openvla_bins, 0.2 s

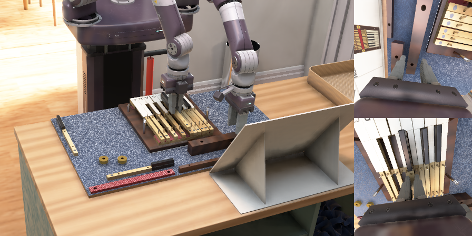R -6 -30 1901, -6 85 53, 91 -17 38, 11. L 184 24 1840, -6 84 54, -41 -51 75, 40. Base. Camera 1919, 6 -85 -53

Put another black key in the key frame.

128 132 130 128 128 128 0 128 128 128 128 128 128 109 128 128 128
